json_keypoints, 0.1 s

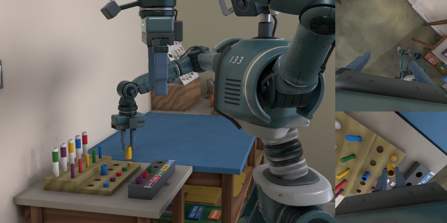R 377 -455 89, 1 0 -100, -92 -39 0, 21. L 358 402 436, 0 0 -100, 0 -100 0, 110. Base. Camera 451 1312 563, -12 -97 -19, -99 12 -1
{"right": {"points": [376.5, -455.0, 209.2, 396.0, -447.5, 89.3, 358.3, -463.3, 89.2]}, "left": {"points": [357.6, 402.1, 556.1, 357.6, 337.1, 436.1, 357.6, 467.1, 436.1]}, "base": [0.0, 0.0, 0.000]}

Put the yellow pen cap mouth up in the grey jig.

{"right": {"points": [339.0, -422.0, 214.2, 353.8, -415.7, 94.2, 324.2, -428.1, 94.2]}, "left": {"points": [357.8, 402.1, 556.1, 357.8, 337.0, 436.1, 357.8, 467.0, 436.1]}, "base": [-0.1, -0.1, 0.000]}
